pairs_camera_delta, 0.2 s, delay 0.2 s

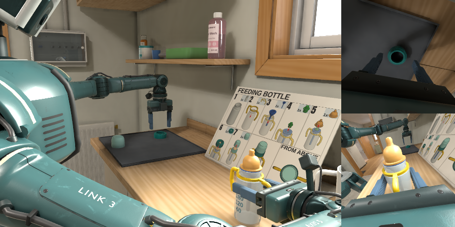R 179 164 617, -50 -8 86, 86 -10 49, 59. L -49 57 1265, 1 98 19, 88 -9 46, 80. Base. Camera 1244, 0 -98 -19

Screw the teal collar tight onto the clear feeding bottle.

R: position x=+0 y=+0 z=+0 rotation rx=+0.0 ry=+0.0 rz=-0.1 grip=-13 | L: position x=+1 y=+9 z=-1 rotation rx=+0.2 ry=+0.1 rz=-0.1 | base forward=+0 left=+0 turn_left=+0.0
